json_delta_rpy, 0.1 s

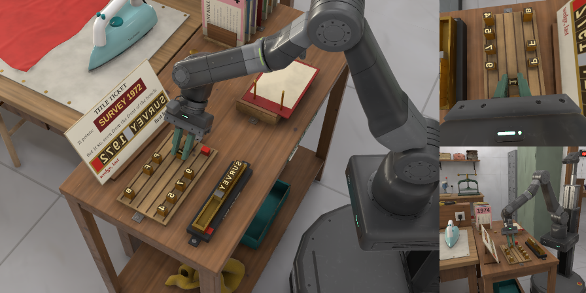R 626 -71 38, 27 45 -85, 86 -52 0, 20. Base. Camera 533 725 1124, -1 -60 -80, -100 2 -1

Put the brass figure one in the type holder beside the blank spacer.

{"arm": {"position": {"x": 0.9, "y": -0.4, "z": 1.1}, "grip": 0.11}}
